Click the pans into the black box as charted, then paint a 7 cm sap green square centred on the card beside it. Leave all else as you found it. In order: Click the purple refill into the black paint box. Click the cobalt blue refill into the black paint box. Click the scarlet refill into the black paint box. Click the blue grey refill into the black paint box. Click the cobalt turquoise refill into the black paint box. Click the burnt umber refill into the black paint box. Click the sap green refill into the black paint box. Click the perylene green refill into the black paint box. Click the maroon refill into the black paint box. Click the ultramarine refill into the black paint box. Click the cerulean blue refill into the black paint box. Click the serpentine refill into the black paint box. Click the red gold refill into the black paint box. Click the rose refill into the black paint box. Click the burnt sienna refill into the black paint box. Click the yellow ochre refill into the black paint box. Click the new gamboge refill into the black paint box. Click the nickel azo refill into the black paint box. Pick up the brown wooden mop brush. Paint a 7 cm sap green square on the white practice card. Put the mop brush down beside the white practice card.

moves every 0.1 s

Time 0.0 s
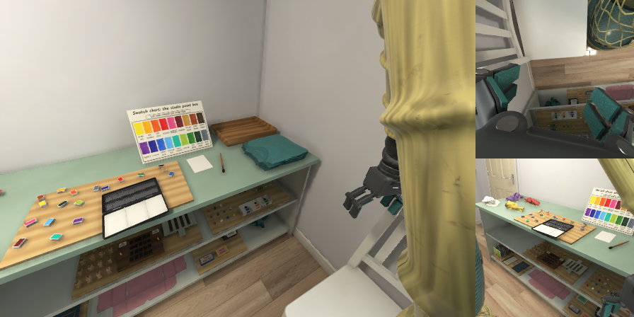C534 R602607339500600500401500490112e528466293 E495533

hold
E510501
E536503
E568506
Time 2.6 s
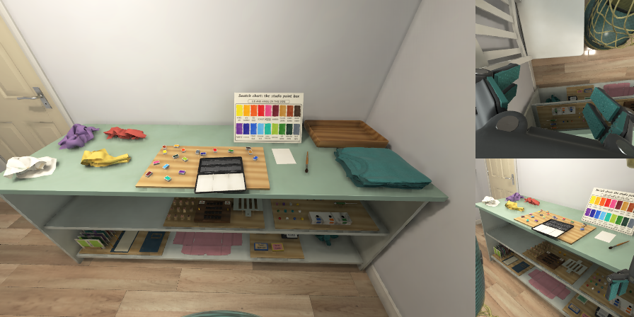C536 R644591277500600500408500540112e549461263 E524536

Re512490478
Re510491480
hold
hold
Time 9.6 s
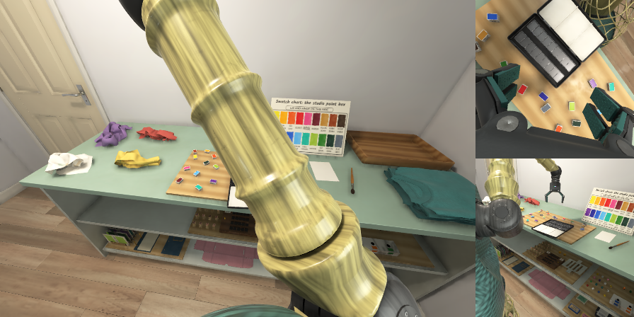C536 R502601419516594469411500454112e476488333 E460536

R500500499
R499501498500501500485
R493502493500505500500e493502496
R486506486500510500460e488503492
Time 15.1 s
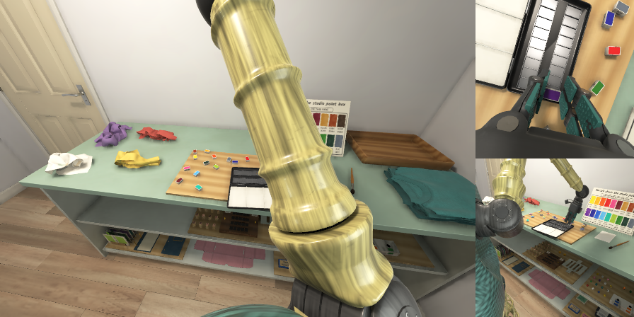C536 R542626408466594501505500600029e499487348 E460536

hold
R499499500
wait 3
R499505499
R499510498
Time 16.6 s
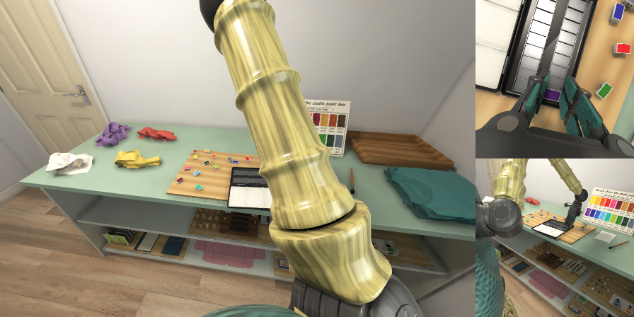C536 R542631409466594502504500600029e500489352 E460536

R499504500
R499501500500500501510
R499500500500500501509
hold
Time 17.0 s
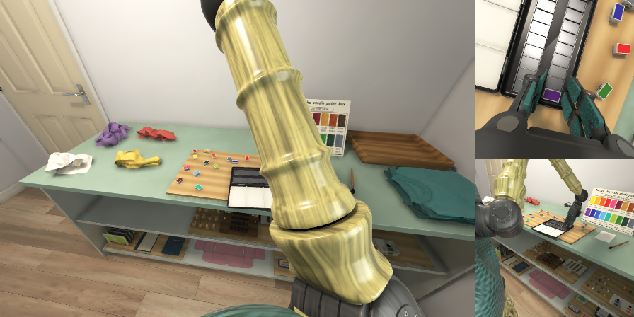C536 R541632408466594502505500600039e501489351 E460536

R500499500
R500498500
R500489500
R501481500500501500500e493493490
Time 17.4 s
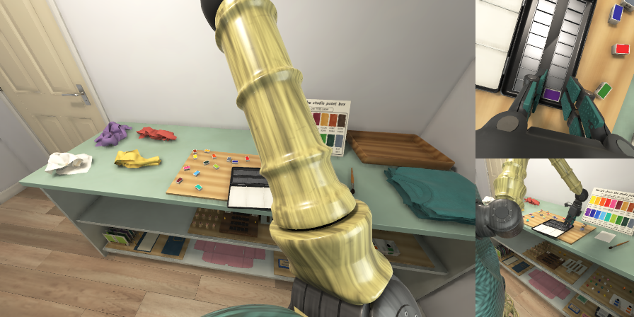C536 R541631408466594501505500600038e501488350 E460536

R505483500500505500500
R510492502500510500506
R519497504500517500500
R526498505500523500506
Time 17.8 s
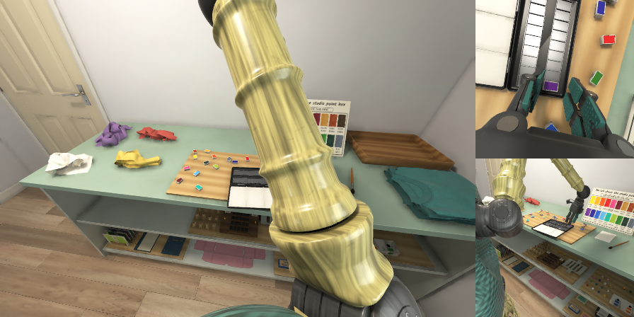C536 R546626409466594506520500598044e500487349 E460536

R528498505501525500500e505502505
R528499505501525500500e503505506
R529501505500525500500e503505507
R528502505500524500500
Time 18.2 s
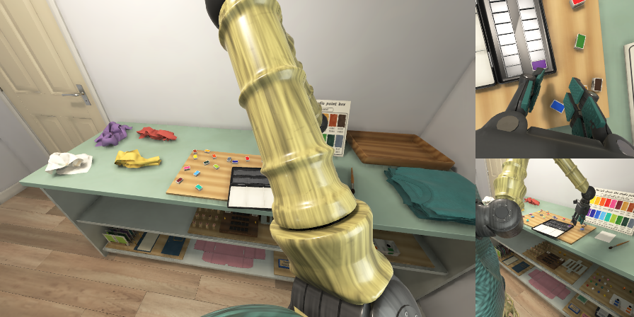C536 R559625412471594519555500583046e503488352 E460536

R522503504500519500500
R515503502500514499500
R507502501
hold
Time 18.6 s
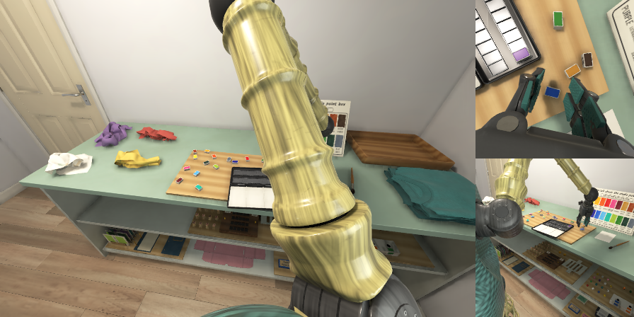C536 R566627413476594524572500570046e504490354 E460536

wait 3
R499500499
hold
R499500500
hold
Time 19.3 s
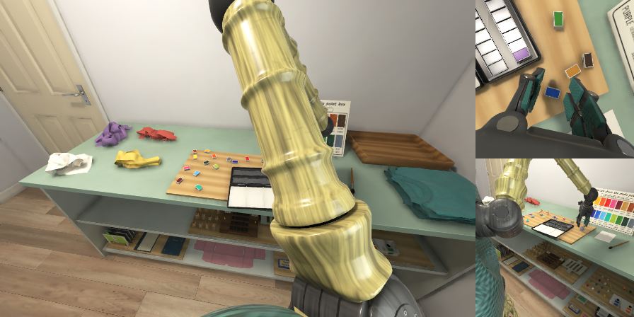C536 R566627413476594524571500570046e504490354 E460536

hold
hold
R501507500
R501514501e504508510
R501514501e503508509
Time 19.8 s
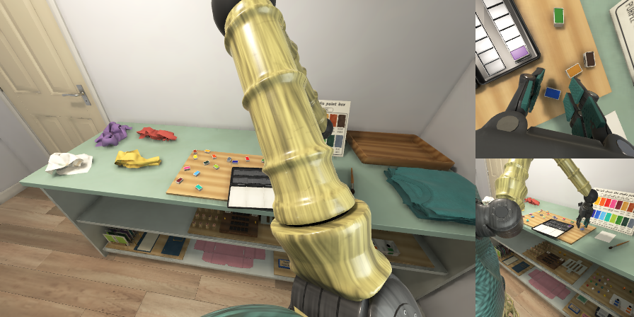C536 R566629413476594524571500570046e505492356 E460536

R500509501e503505505
R499504499e502502503
Re501500501
hold
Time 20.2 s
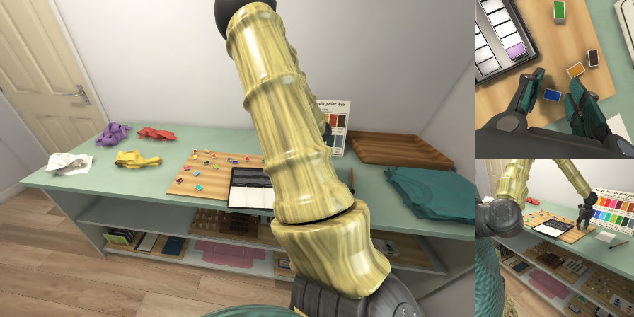C536 R566633414476594524571500570046e506493357 E460536

R500499500500500500472
hold
hold
hold
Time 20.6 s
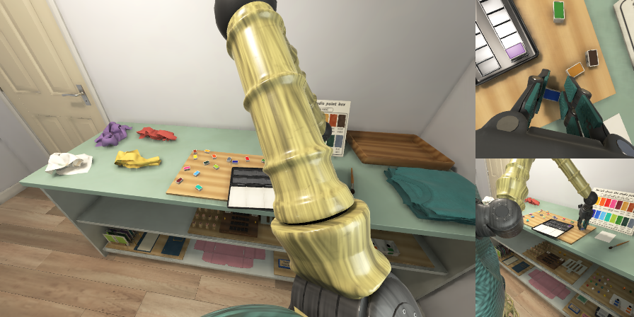C536 R566632414476594524571500570029e506493357 E460536

hold
R500500499
hold
hold
hold
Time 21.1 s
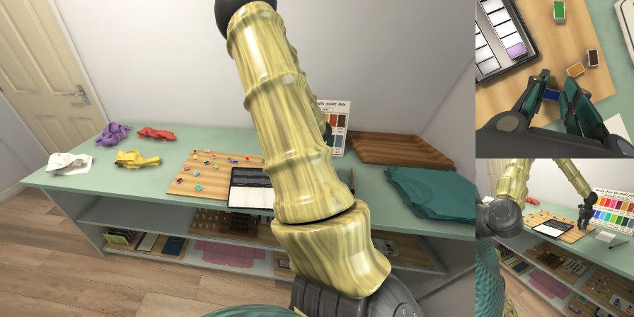C536 R566632414476594524571500570029e506493357 E460536

R499487500
R498477500500499500500e492491487
R492479498500495500500e490492488
R483488497500490500500e492494490
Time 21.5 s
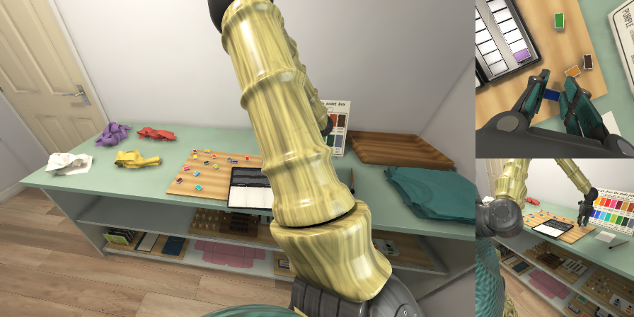C536 R565625413476594524569500572029e503490353 E460536

R472495497500483500500e490494489
R463497495500478500500e488495488
R458497494500475500500e486495488
R456498494500475500500e487496489
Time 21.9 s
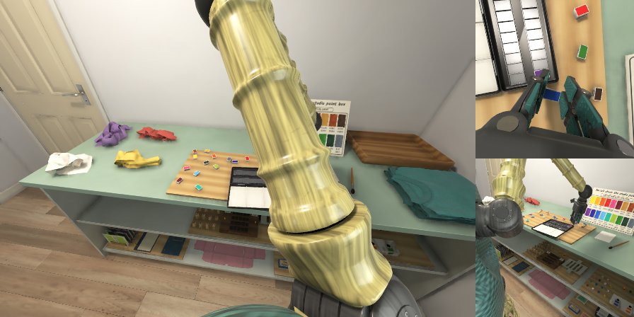C536 R550624411470594515544499590029e498487348 E460536

R457501494499475500500e487498490
R460503494499476501500e488500492
R469503495500481501500e491501495
R480504496500487500500
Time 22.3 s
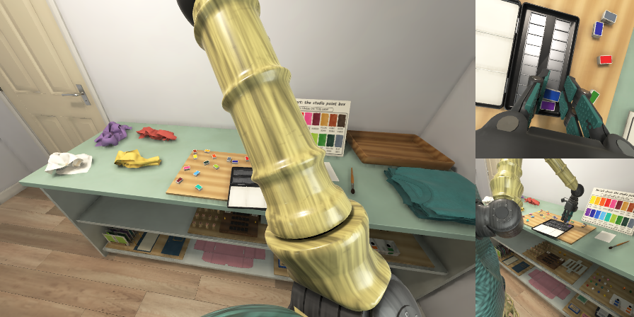C536 R534625409466594505514500599029e492487344 E460536

R490503498500493500500
hold
hold
hold
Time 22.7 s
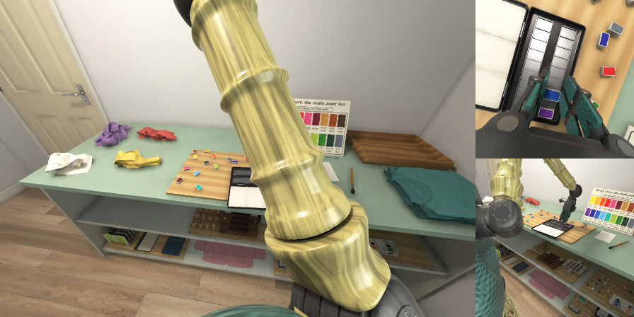C536 R530626408466594502505500600029e491487344 E460536

R500505500
R500510500
R500512500
R500510500
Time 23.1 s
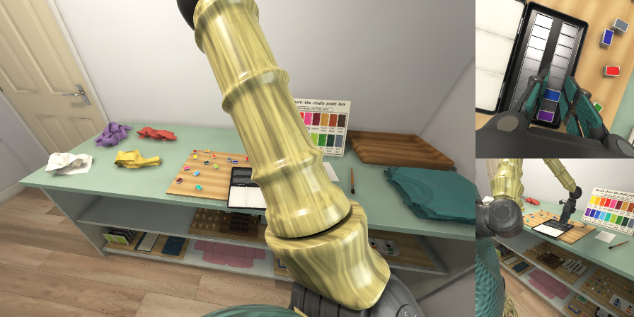C536 R530629408466594502505500600029e492489346 E460536

R500510500
R500511500
R500509499
hold
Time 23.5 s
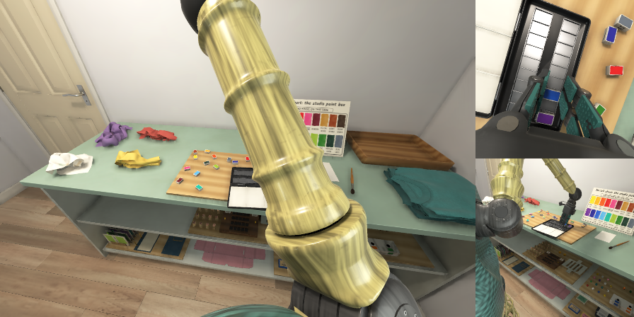C536 R531631409466594502505499600029e493490348 E460536

hold
R499505499
R499502499499500501510
R499501499499500501509e499502501
hold
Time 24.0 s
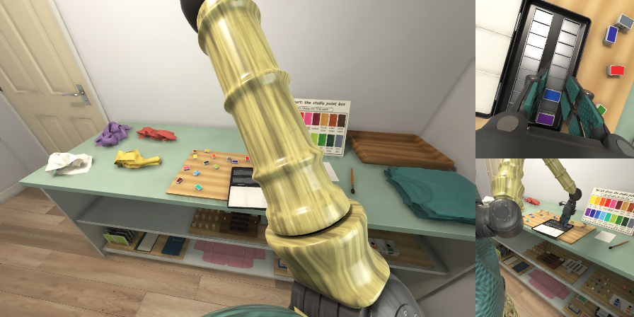C536 R530632409466594502505500600038e493490348 E460536

hold
R500497500
R500489500
R499481501
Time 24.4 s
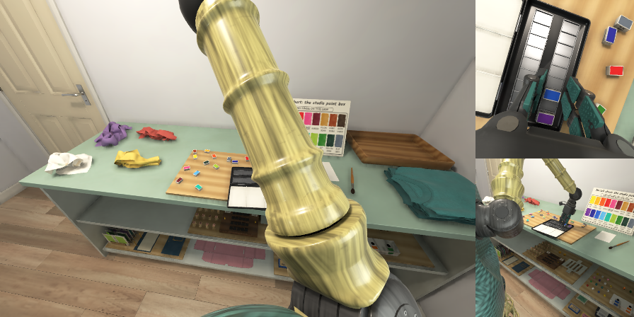C536 R530631409466594501505500600038e492489347 E460536

R495483507500498500503
R489490516500495500508e493503500
R481496530500492500500e491511508
R474498541500489500500e492516513
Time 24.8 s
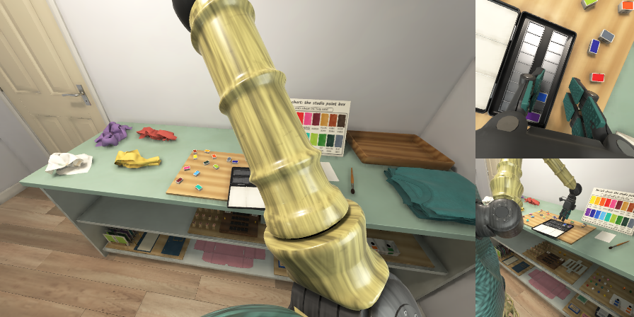C536 R526625416466594499498500600046e490490346 E460536

R471500545500488500500e494520517
R472503543500488500500e496521519
R479505534501491500500e498517516
R486506522501494501500e500513512
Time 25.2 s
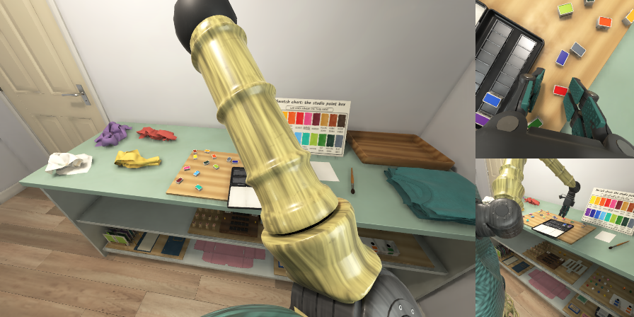C536 R515626434467594493481501598046e488499353 E460536

R493503510501497501500e501507506
Re501501501
hold
hold
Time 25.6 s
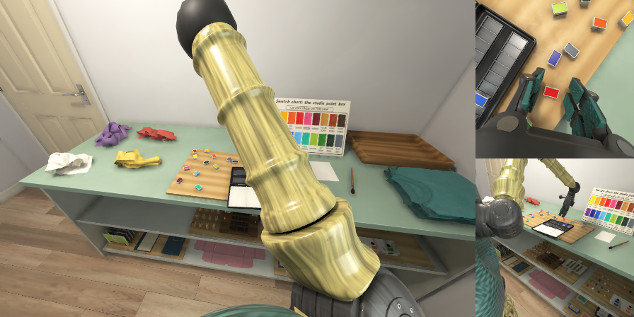C536 R513627437467594492478500598046e488500355 E460536

R499507500500501500500
R499514500
R500514500
R500510499
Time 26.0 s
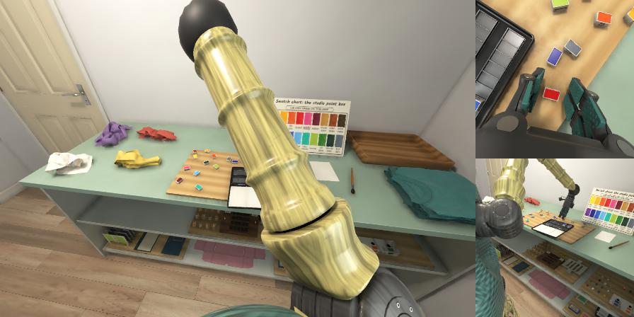C536 R513631437467594493479500598046e488502357 E460536

hold
hold
R500499500500501500472
hold
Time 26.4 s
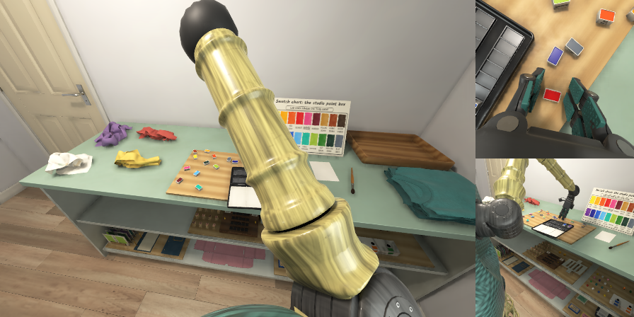C536 R512632437467594493479500598046e488503358 E460536

hold
hold
hold
hold
R500487499
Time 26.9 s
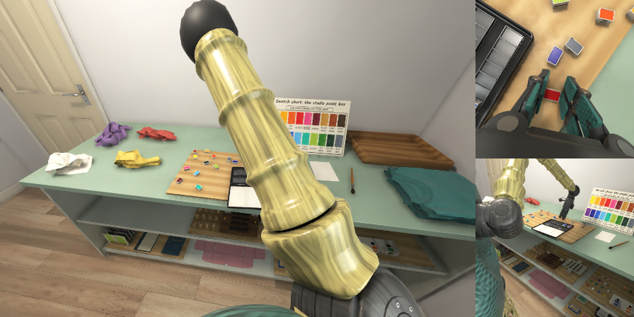C536 R513632437466594493480500598029e488503358 E460536

R500477498
R502479491501501500500e496488487
R504488481500503500500
R508493467500506500500
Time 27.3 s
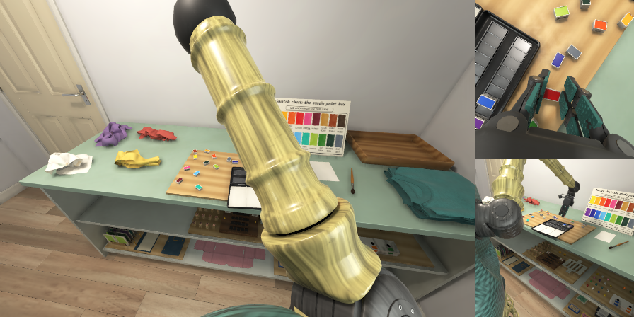C536 R513625434466594494481499598029e487497352 E460536

R513495456500508500500e497479476
R515496450500508500500e496480476
R513498450499508499500
R513502451499509499500
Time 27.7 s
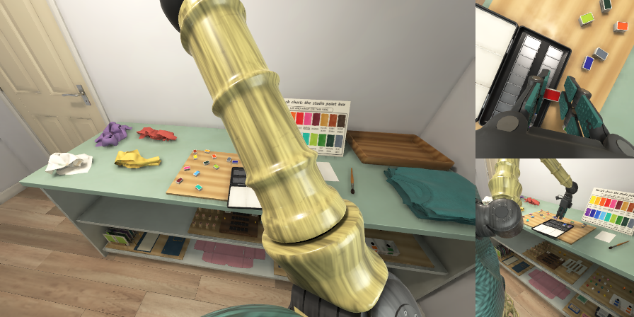C536 R519623413466594499494499600029e487488341 E460536

R514504453499508500500e500486482
R511505462499506500500
R507506475499504500500
R503504489
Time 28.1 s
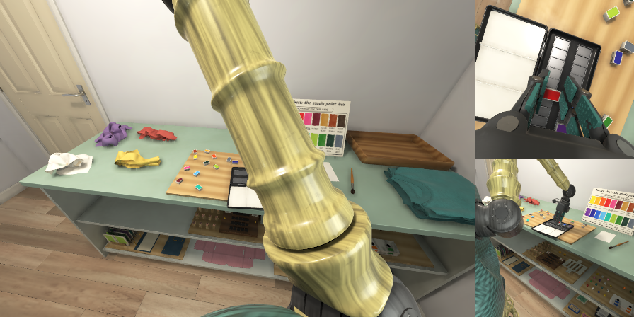C536 R524626396466594502504499600029e488483336 E460536

hold
hold
hold
R500505499
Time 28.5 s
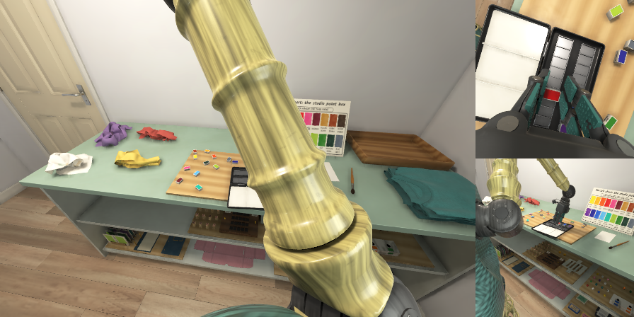C536 R524626396466594502504500600029e488483336 E460536

R500511499
R499512500
R500510500
R500510500
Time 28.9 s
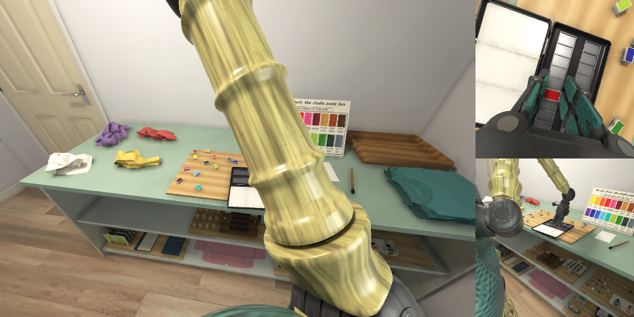C536 R524631395466594502504500600029e489485339 E460536

R500511499e498507508
R499509499e497507506
R499509499e500505505
Re502504505
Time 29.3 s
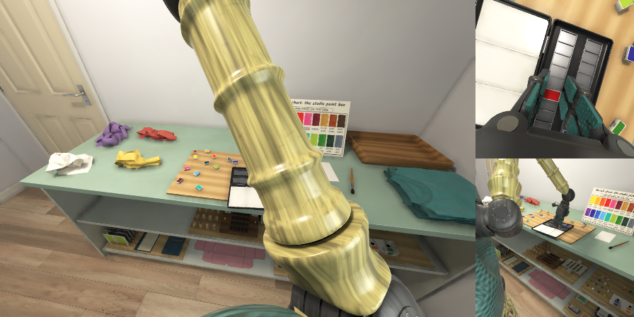C536 R525632396466594502504499600029e488486340 E460536

hold
hold
R499505499
R499502499499500500510
R499501499499500500509
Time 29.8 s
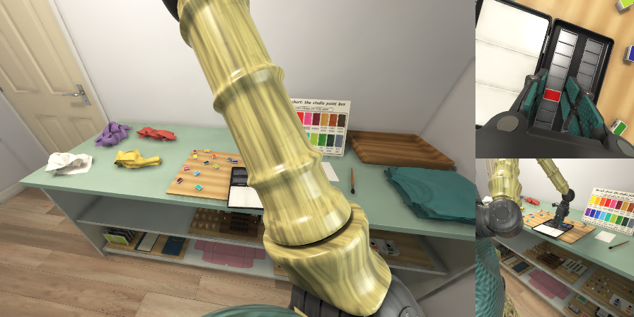C536 R524632395466594502504500600035e488486339 E460536

hold
hold
R500497500
R500489500
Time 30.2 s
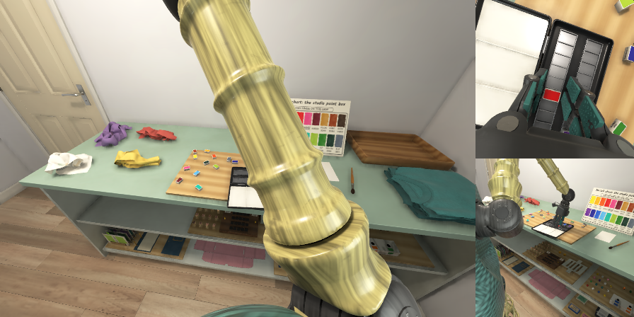C536 R524631395466594501504500600038e488485339 E460536

R499481500
R494483505500501500500
R487489514500502500505
R477494526500502500500e485508499
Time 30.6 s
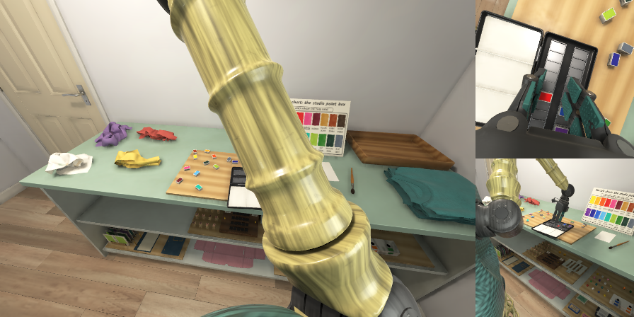C536 R520625400466594502506500600043e486483335 E460536

R470496535500503500506e481513502
R466497538500503500500e481515504
R465498538500503501500e483516506
R465500539501504501500e485517508
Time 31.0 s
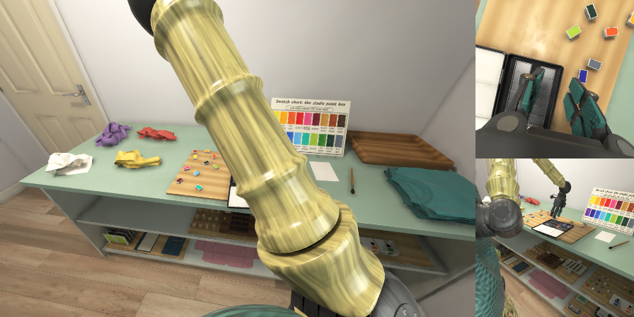C536 R506624417466594503511501599046e477490337 E460536

R465502540501504501500e486518509
R465503539501503500500e487519510
R467504537501503500500e489519511
R474506529501503501500e492516510
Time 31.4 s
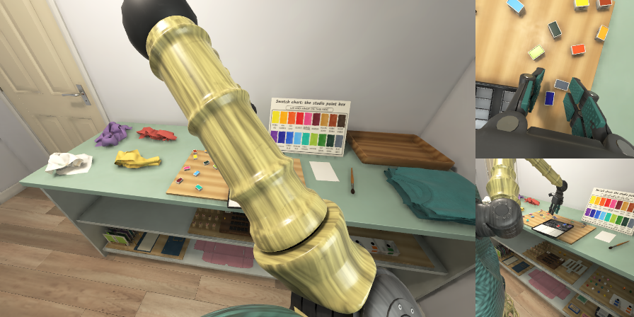C536 R491625433467594505516500599046e471499341 E460536

R483507519
R492504509
R498501502501501500500
hold
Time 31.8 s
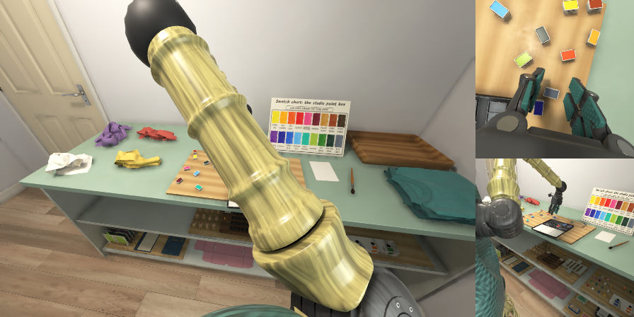C536 R488627437467594506517500599046e470502343 E460536

hold
hold
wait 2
R501500499
hold
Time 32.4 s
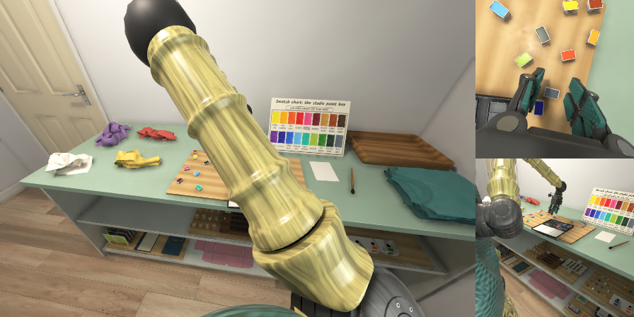C536 R488627437467594506517500598046e470502343 E460536

hold
hold
R500506500
R500513501500499500500
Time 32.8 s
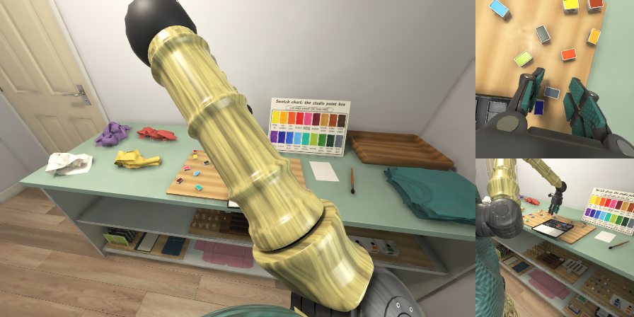C536 R488628437467594506517500598046e470502344 E460536

R501514501
R501509500
R500504499
hold
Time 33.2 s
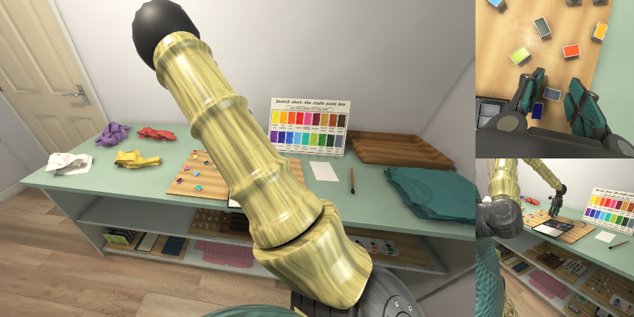C536 R489632437466594506516500599046e471504346 E460536

hold
R500500500500500500472
hold
hold
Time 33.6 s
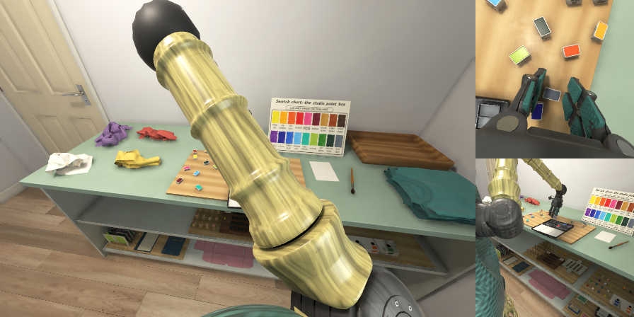C536 R489633437466594506516500599032e471504346 E460536

hold
hold
hold
R500487499e498496494
